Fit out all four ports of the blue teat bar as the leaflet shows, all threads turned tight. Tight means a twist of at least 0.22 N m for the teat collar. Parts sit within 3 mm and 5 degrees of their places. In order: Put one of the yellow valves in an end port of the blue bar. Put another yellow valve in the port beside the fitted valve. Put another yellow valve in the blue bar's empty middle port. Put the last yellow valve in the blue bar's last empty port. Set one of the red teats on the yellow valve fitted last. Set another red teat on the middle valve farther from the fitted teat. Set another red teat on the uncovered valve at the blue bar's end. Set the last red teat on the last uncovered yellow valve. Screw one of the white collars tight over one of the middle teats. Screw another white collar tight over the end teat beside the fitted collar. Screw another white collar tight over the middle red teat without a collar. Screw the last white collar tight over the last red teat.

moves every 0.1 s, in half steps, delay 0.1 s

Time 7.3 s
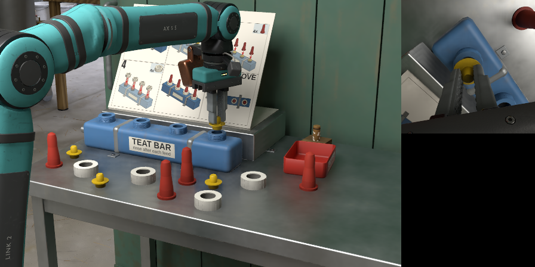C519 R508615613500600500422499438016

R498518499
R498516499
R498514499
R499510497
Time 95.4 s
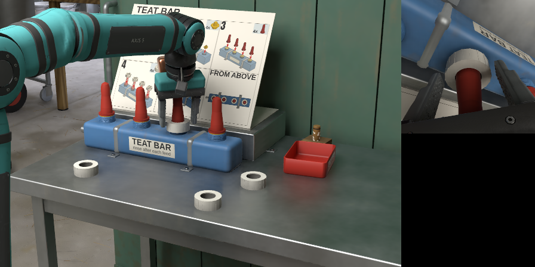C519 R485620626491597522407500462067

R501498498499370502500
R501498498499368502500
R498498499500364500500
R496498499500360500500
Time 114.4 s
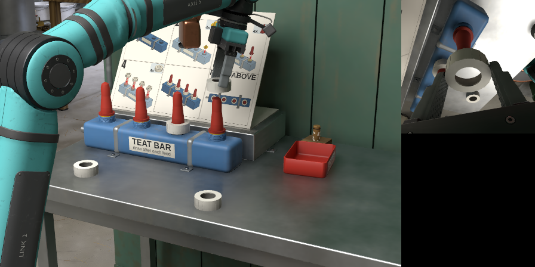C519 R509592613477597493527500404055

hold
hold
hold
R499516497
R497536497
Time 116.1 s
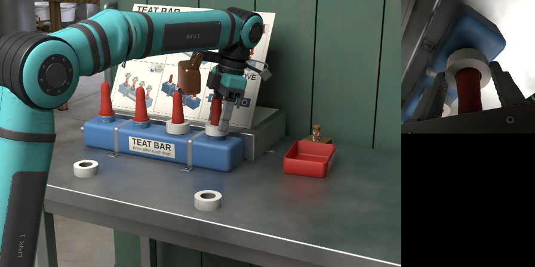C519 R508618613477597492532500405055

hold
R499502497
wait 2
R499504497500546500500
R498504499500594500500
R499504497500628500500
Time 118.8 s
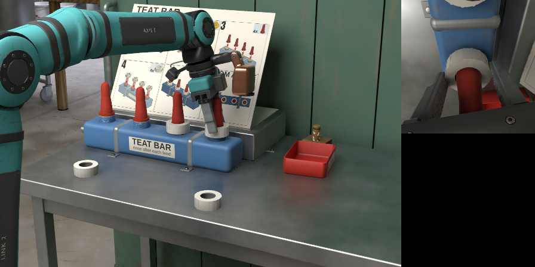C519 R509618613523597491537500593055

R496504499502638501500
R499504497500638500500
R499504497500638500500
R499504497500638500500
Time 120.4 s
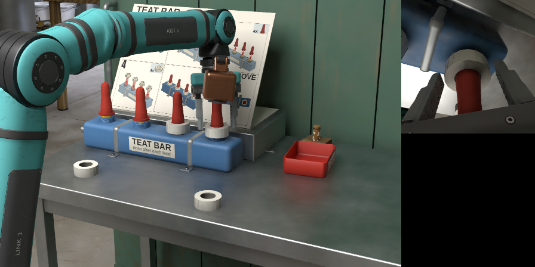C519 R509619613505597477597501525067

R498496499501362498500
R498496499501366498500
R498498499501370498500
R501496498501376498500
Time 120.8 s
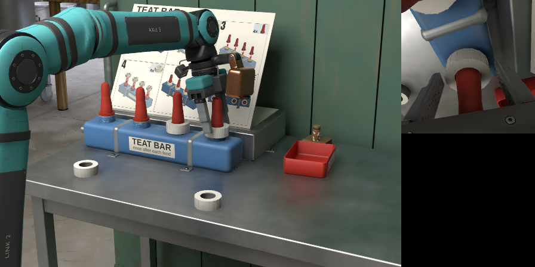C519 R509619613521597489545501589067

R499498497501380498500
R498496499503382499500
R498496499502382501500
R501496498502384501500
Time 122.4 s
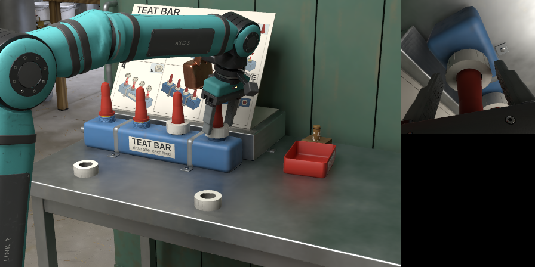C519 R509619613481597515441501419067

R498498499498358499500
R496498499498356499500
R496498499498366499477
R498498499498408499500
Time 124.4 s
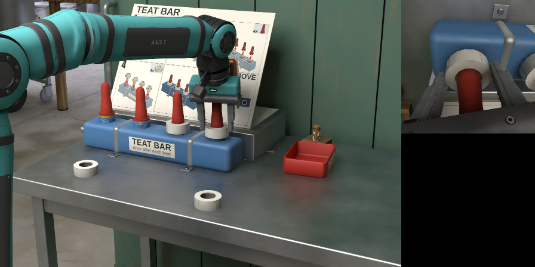C519 R508619613507597523404500527055

R500498500502616501500
R500498500502616501500
R502498501502616501500
R502498501501618498500
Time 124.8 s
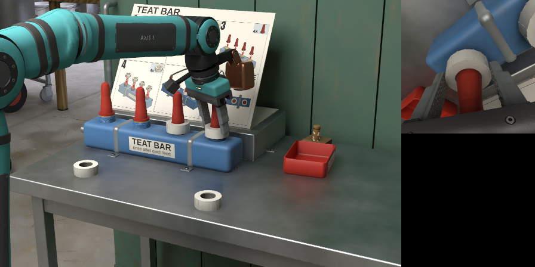C519 R508619613520597513445500584055

R502498501501618498500
R503498499501622498500
R503498499501626498500
R503498499501630498500
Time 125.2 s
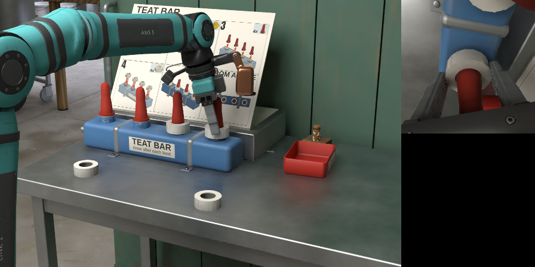C519 R508619613523597496515500599055

R503498499501634498500
R503498499501636498500
R501498496500640500500
R501498496500644500500
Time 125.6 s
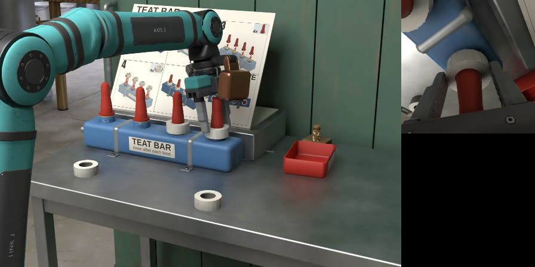C519 R508619613513597480582500557055

R501498496498644499500
R501498496498630499500
R501498496498586499500
hold
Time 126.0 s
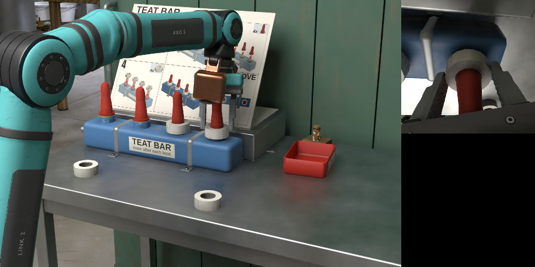C519 R508619614494597477597500474055

hold
hold
hold
R499498497500450500512
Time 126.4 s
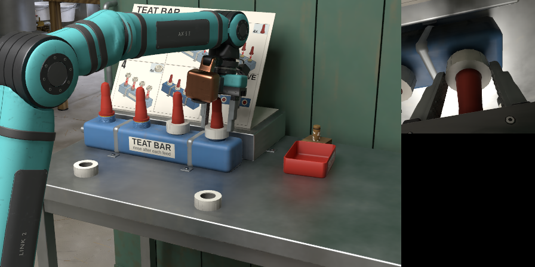C519 R508619614490597478591500458055

R499498497500400500500
R499498497498364499500
R499496497499356497500
R498494499501358498500
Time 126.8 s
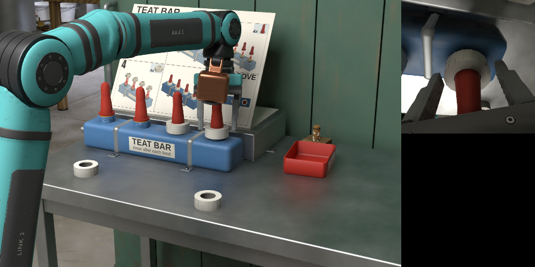C519 R509620613500597476600501503067

R499496497501360498500
R498496499501364498500
R498498499501366498500
R499496497501370498500
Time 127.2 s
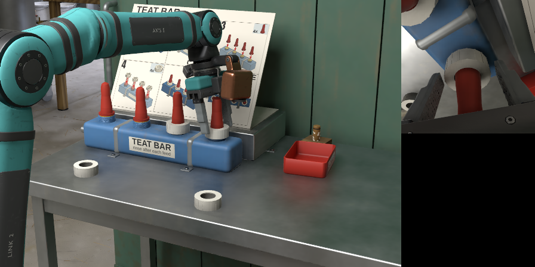C519 R509619613518597485562500578067

R499496497501374498500
R499496497501378498500
R498498499502382501500
R500498500502384501500
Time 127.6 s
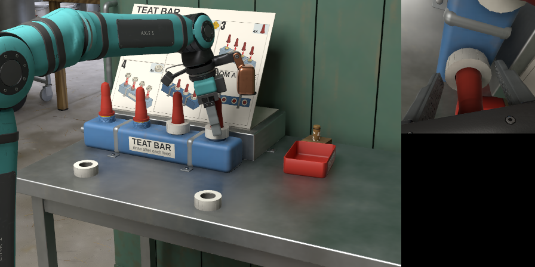C519 R509619613524597502489501599067

R501498498502384501500
R499496497503384499500
R499496497501384498500
R498498499500384500500
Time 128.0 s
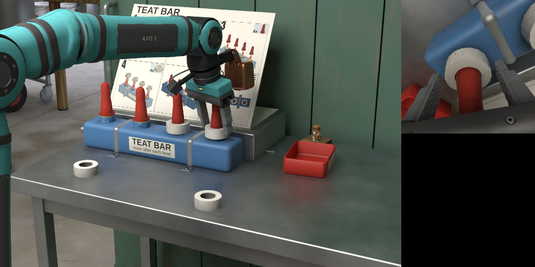C519 R509619613516597518426500568067

R498498499500384500500
R500498500502384501500
R499496497502382501500
R499498497500378500500
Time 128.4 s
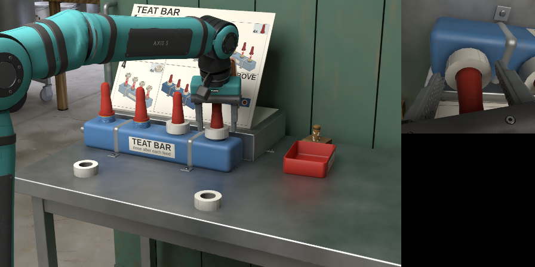C519 R509619613501597524400500503067

R498498499500374500500
R498498499500370500500
R498498499499366502500
R498498499499364502500
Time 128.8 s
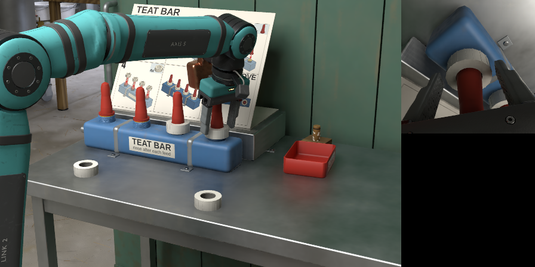C519 R509619613484597518426501433067

R498498499499360502500
R498498499500358500500
R496498499498356499500
R496498499498366499477
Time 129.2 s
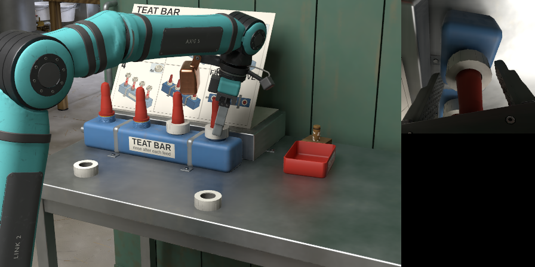C519 R509619613476597500502501400067

R498498499498408499500
R499498497498466499500
R499498497500542500500
R499498497500598500500
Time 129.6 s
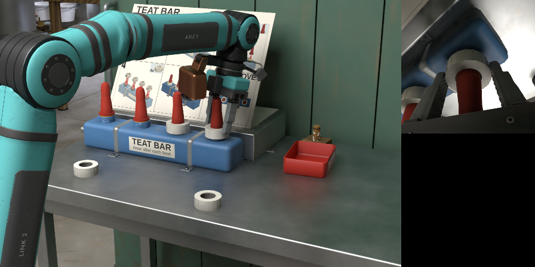C519 R509619613480597486559500419055

R499498497500634500500
R499498497498644499500
R499498497500644500500
R498498499500642500500
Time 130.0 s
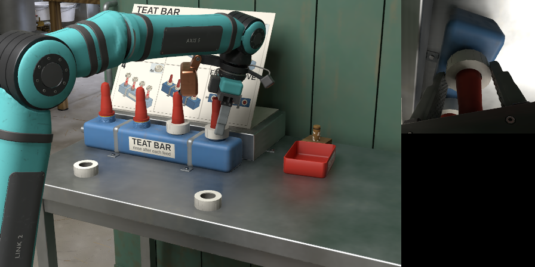C519 R509619613476597501495500400055

R498498499499640502500
R498498499499636502500
R500498500499630502500
R500498500500626500500
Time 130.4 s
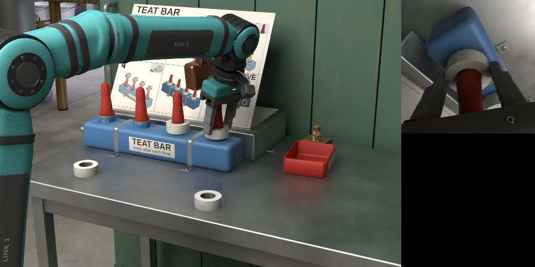C519 R509620613485597519421500439055

R500498500500622500500
R499498502502620501500
R500498500502616501500
R500498500502616501500
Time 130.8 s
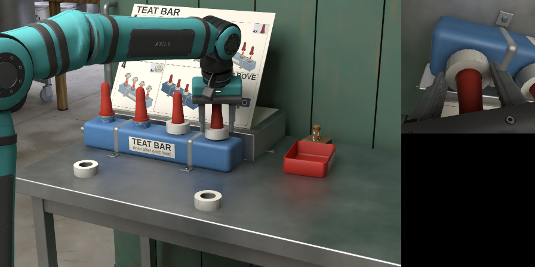C519 R508620613502597523400500510055

R500498500502616501500
R500498500502616501500
R502498501503616499500
R502498501501616498500
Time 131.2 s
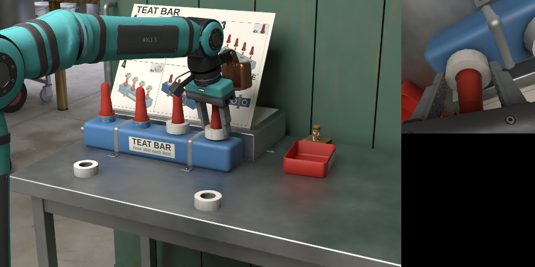C519 R508620613517597516431500573055

R502498501501618498500
R502498501501618498500
R503498499501622498500
R503498499501626498500
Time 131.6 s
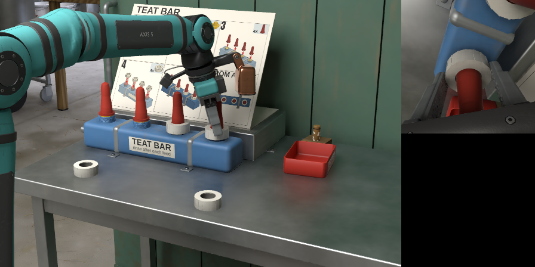C519 R508620613524597501497500600055

R503498499501630498500
R503498499500634500500
R503498499500636500500
R503498497500640500500
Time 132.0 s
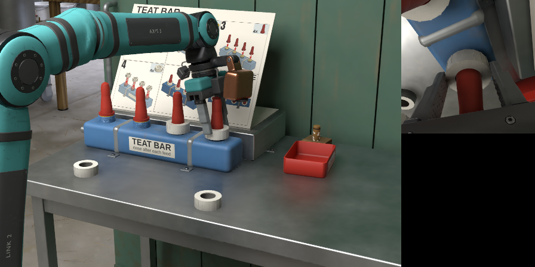C519 R508620613517597483569500573055

R501498496500642500500
R501498496498644499500
R501498496498630499500
R501498496498586499500
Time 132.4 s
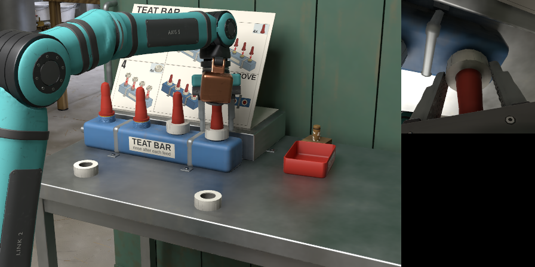C519 R508620614499597476600500495055

R501496498500540500500
hold
hold
hold
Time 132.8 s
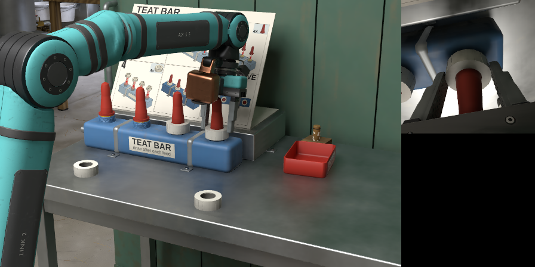C519 R508620614490597478591500458055

R499496497500456500512
R499496497500410500500
R499496497500378500500
R499498497498370499500
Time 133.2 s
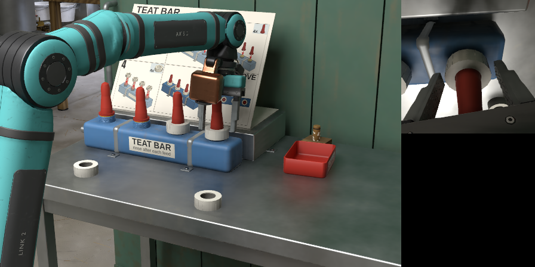C519 R509620613495597477598500479067

R499496497501368498500
R499498497501368498500
R498496499501368498500
R498498499501370498500
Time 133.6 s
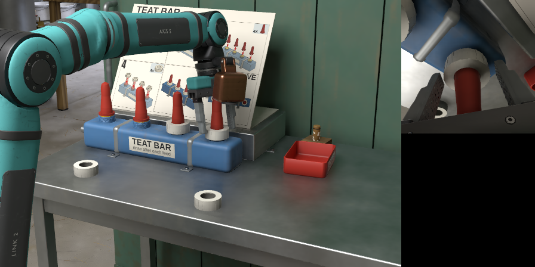C519 R509620613513597480583500556067

R498498499501372498500
R499498497501374498500
R499496497501376498500
R499496497502378501500
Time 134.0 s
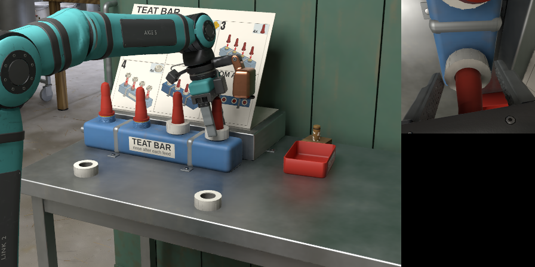C519 R509620613524597495518500598067

R498496499502382501500
R500498500502384501500
R500496500503386499500
R498496499503386499500
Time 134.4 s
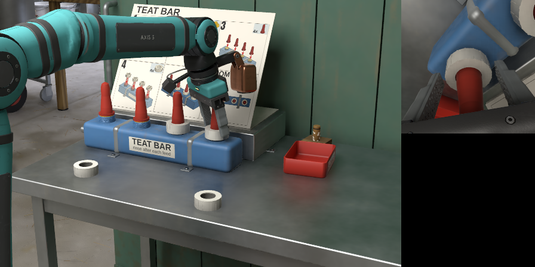C519 R509620613520597512447500585067

R499498497501386498500
R499498497500386500500
R499498497500386500500
R498498499500384500500
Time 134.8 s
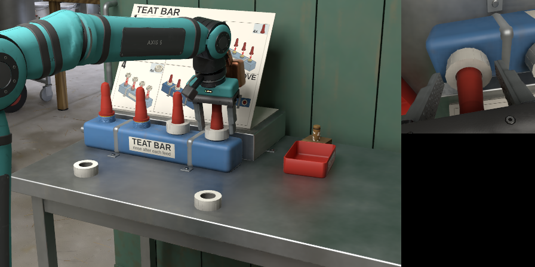C519 R509620613508597523405500531067

R498498499500380500477
R498498499500406500500
hold
R501498498502512501500
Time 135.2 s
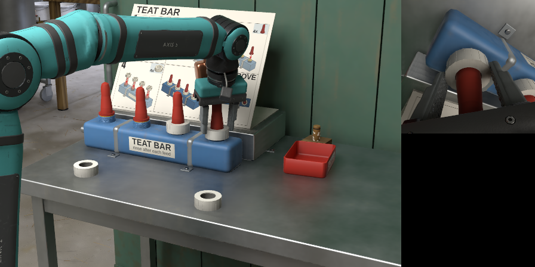C519 R508620613491597522407500463055

R501498498500568500500
R501498498500604500500
R500498500500616500500
R501498498500616500500
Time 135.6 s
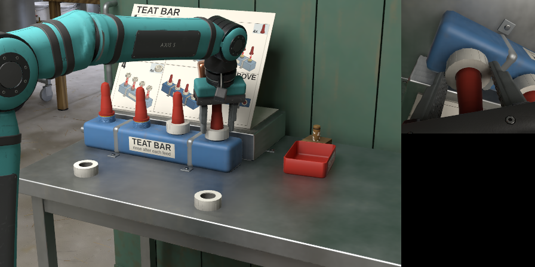C519 R508620613497597524401500487055

R500498500500614500500
R501498498500614500500
R501498498502614501500
R501498498502614501500
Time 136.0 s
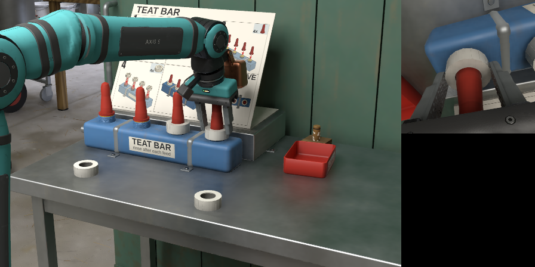C519 R508620613513597520417500555055

R501498498502614501500
R501498498502614501500
R501498498500616500500
R501498498501620498500
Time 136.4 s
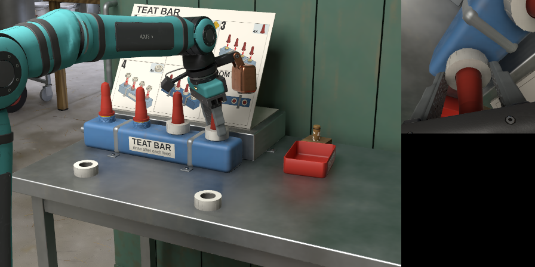C519 R508620613523597506472500596055

R501498498501624498500
R501498498501628498500
R501498498501632498500
R501498498500632500500
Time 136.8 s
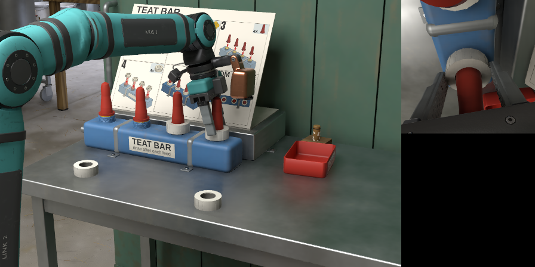C519 R509620613522597489545500589055

R501498498500624500500
R500498500502610501500
R500498500502590501500
R500498500500574500500
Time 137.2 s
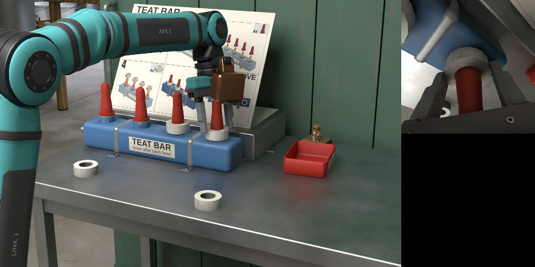C519 R509620613509597477593500537056

R500498500500558500500
R500498500500544500500
hold
hold
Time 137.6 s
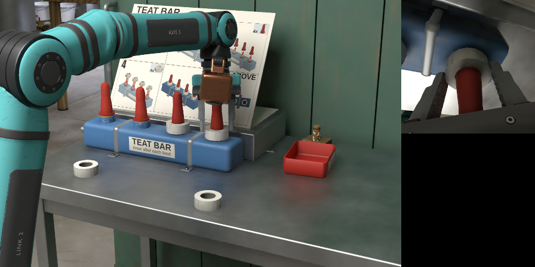C519 R508620613500597475600500502056

hold
R501498498501506498519
hold
hold
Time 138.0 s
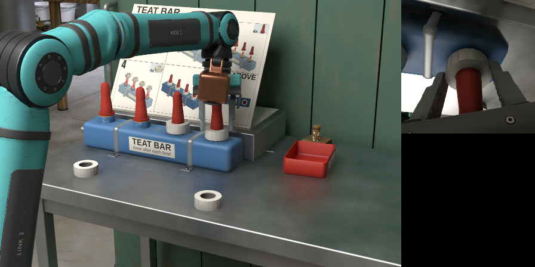C519 R508620613499597476600500497056

R499498497500502500500
hold
hold
hold
R498472499500482500500
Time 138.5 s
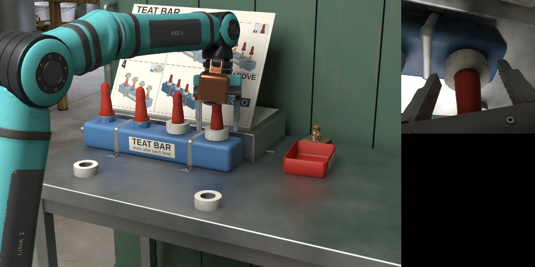C519 R509620613499597476600500495074

R498446499500462500500
R496408499500434500500
R498386495500414500500
R496374477500402500500
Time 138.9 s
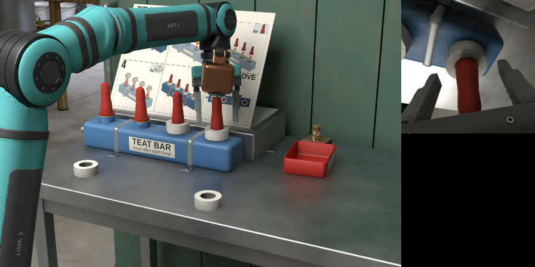C519 R509613613503597476599500515074

R494386455500398500500
R491428421501398498500
R486478393501398498500
R486524378501398498500
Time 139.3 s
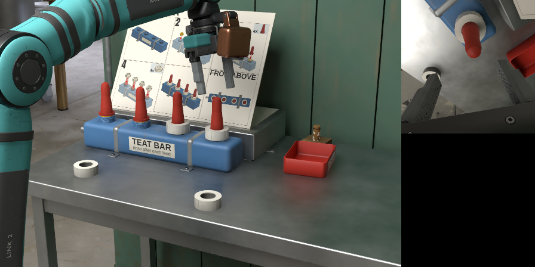C519 R508593607516597482572500569074

R485550376500398500500
R488564379500396500500
R486568383500396500500
R487570387501398498500
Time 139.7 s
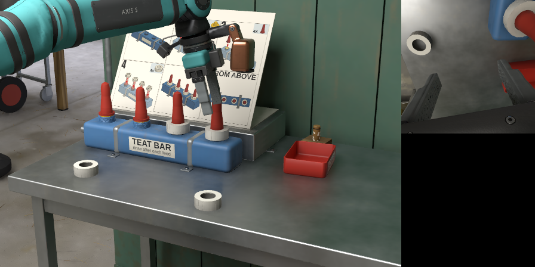C519 R506600585523597496517500598074

R486574395501402498500
R488584407501402498500
R489594418500404500500
R493590441500414500500
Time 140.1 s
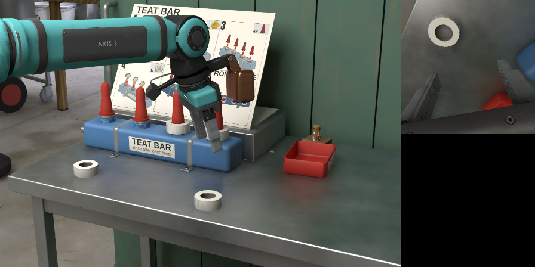C519 R503614567522597511457500590074

R495578464500432500500
R498550484501456498500
R498524493
hold
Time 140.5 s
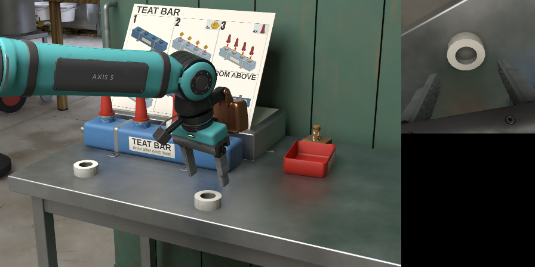C519 R503629559515597519422500563074

hold
hold
R498512499
R498526499
R498536499
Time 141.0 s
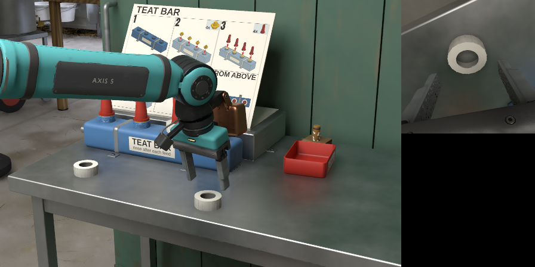C519 R503630559515597520420500561074

R499536497
R499530497
R499522497
R498512499
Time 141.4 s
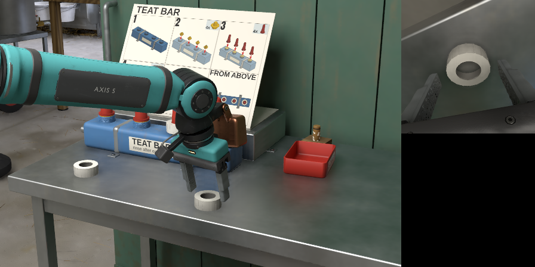C519 R503637559515597520420500561074

R498506499
hold
hold
hold
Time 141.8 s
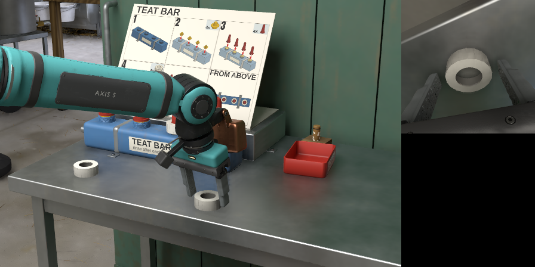C519 R503639559515597520420500561074

R498496499500500500474
hold
hold
hold
